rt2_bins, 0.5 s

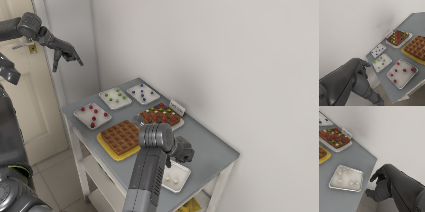R 491 -281 174, 0 0 -100, 99 17 0, 12, tips 15 27 125, 15 66 126, 6 44 74, -10 40 66, -22 39 60. L 342 325 246, 0 -1 -100, -100 -1 0, 72, tips 15 12 123, 15 -106 124, 6 -44 75, -9 -40 66, -22 -39 60. Base. Camera 145 -672 827, 44 63 -63, 85 -53 6

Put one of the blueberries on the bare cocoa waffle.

0 128 128 128 128 128 128 222 128 128 128 128 128 128 128 128 128 128 128 128 128 128 128 146 154 123 102 123 148 65 128 128 128 128 128 128 128 128 128 128 128 128 128 128 128 128 128 128
